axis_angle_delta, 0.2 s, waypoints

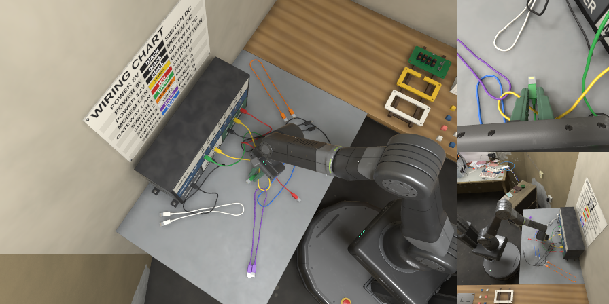R 568 202 793, 4 48 -88, 100 -8 1, 12. Base. Camera 436 434 1878, 23 -20 -95, -68 -73 -1

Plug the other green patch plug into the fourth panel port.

position: -0.4 -2.4 4.1; rotation: -0.03 0.06 -1.00 1.0; gripper: 0.0
base: 0.0 0.0 0.0
